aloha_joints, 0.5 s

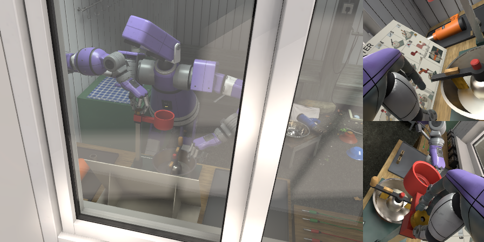R joints 140 51 -81 128 115 -65 1, 356 -45 315, 1 -2 -100, 20 98 -1, 22, tips 13 28 124, 24 64 125, 6 66 125, -10 42 57. L joints 50 84 -26 122 112 -44 -38, 428 224 159, 13 -22 -97, -49 84 -26, 23, tips 15 -20 124, 15 -73 125, 7 -44 74, -10 -40 66. Torso joints 397. Base. Camera 1659 399 1087, -84 -17 -51, -22 97 5
[0.875, 1.470, -0.448, 2.133, 1.959, -0.770, -0.661, 0.24, 0.015, -0.020, 0.124, 0.015, -0.073, 0.125, 0.007, -0.044, 0.074, -0.010, -0.040, 0.066, 2.446, 0.895, -1.416, 2.227, 2.003, -1.137, 0.022, 0.23, 0.013, 0.028, 0.124, 0.024, 0.064, 0.125, 0.006, 0.066, 0.125, -0.010, 0.042, 0.057, 0.397, 0.000, 0.000, 0.000]

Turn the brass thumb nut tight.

[0.876, 1.470, -0.448, 2.133, 1.957, -0.771, -0.659, 0.25, 0.015, -0.020, 0.124, 0.015, -0.074, 0.125, 0.007, -0.044, 0.075, -0.010, -0.040, 0.066, 2.577, 0.906, -1.498, 2.343, 1.805, -1.119, 0.505, 0.07, 0.020, 0.062, 0.110, 0.022, 0.049, 0.120, 0.005, 0.048, 0.117, -0.010, 0.042, 0.056, 0.397, 0.000, 0.000, 0.000]
